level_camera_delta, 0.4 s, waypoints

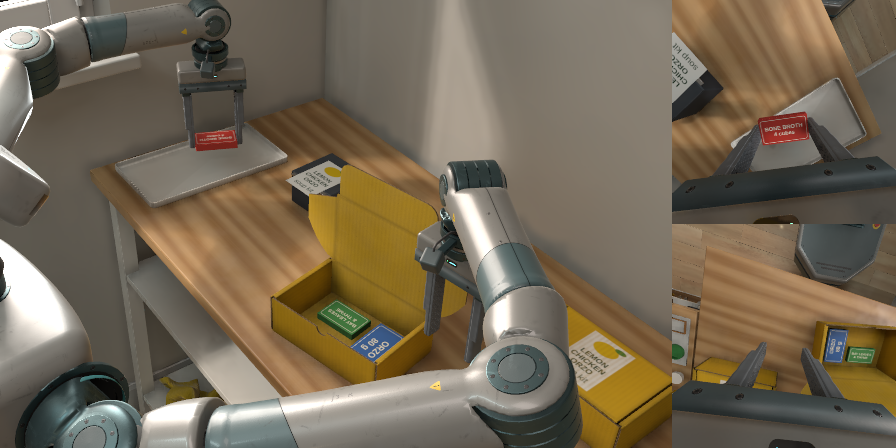R 192 873 927, 1 100 0, -69 0 72, 64. L -217 924 1554, 0 100 0, -98 0 -21, 83. Base. Camera 1034, 2 59 81, 100 -3 0

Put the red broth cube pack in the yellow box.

R500500500 L528498336499540500497 B500500500
